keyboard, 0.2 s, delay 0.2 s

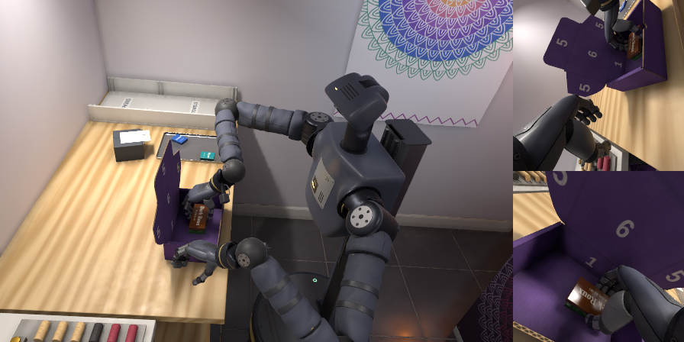R -110 940 911, -2 100 0, -100 -2 3, 47, tips 15 14 124, 21 76 126, 4 76 126, -13 76 121, -28 90 109. L -99 858 624, -48 85 -19, 63 19 -75, 45, tips 15 -17 124, 22 -77 125, 4 -77 126, -12 -78 122, -27 -80 109. Base. Camera 1834, 6 62 78, 100 -9 0

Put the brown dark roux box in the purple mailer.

R> f2 x15
